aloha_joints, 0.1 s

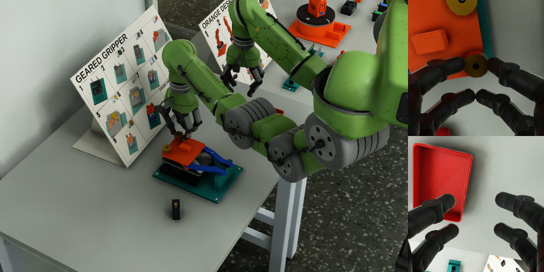R joints 10 -5 61 61 111 158 87, 510 -277 983, 0 0 -100, 97 23 0, 39, tips 18 -28 147, 18 27 147, -18 27 147, -18 -27 147. L joints -28 38 25 35 138 121 -27, 592 -74 940, 0 0 -100, 97 -24 -1, 20, tips 19 18 147, 18 -18 146, -18 -8 143, -18 8 143. Torso joints 779. Base. Camera -109 1068 2130, 36 -65 -67, -88 -48 0
[-0.490, 0.666, 0.435, 0.604, 2.416, 2.112, -0.474, 0.16, 0.019, 0.018, 0.147, 0.018, -0.018, 0.146, -0.018, -0.008, 0.143, -0.018, 0.008, 0.143, 0.183, -0.085, 1.057, 1.061, 1.939, 2.764, 1.523, 0.31, 0.018, -0.028, 0.147, 0.018, 0.027, 0.147, -0.018, 0.027, 0.147, -0.018, -0.027, 0.147, 0.779, 0.000, 0.000, 0.000]

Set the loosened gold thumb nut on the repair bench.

[-0.481, 0.738, 0.333, 0.628, 2.422, 2.105, 0.002, 0.04, 0.019, 0.005, 0.142, 0.018, -0.003, 0.140, -0.018, -0.002, 0.140, -0.018, 0.002, 0.140, 0.183, -0.086, 1.058, 1.061, 1.939, 2.765, 1.522, 0.31, 0.018, -0.028, 0.147, 0.018, 0.028, 0.147, -0.018, 0.028, 0.147, -0.018, -0.028, 0.147, 0.779, 0.000, 0.000, 0.000]
